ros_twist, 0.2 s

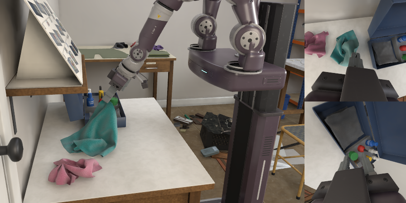R 438 -269 146, 48 -10 -87, 84 -25 49, 40. L 522 17 187, 53 -20 -83, -35 -94 0, 2. Base. Camera 612 1099 574, -23 -91 -35, -97 23 3

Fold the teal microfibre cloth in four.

right_twist: {linear: {x: 0.000, y: 0.000, z: 0.000}, angular: {x: 0.00, y: 0.00, z: 0.00}}
right_gripper: {position: 0.040}
left_twist: {linear: {x: -0.089, y: 0.049, z: 0.157}, angular: {x: 0.00, y: 0.05, z: 0.04}}
left_gripper: {position: 0.003}
cmd_vel: {linear: {x: 0.000, y: 0.000}, angular: {z: 0.00}}
